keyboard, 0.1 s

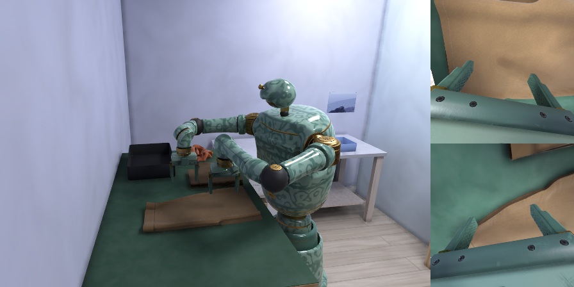R -134 585 1294, 0 100 -5, 98 1 18, 98. L 44 585 1187, -1 100 6, -98 0 -17, 101. Base. Camera 677, 0 30 95, 100 -1 0

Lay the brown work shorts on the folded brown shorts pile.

R> d9 w1 L> a4 s15 x3
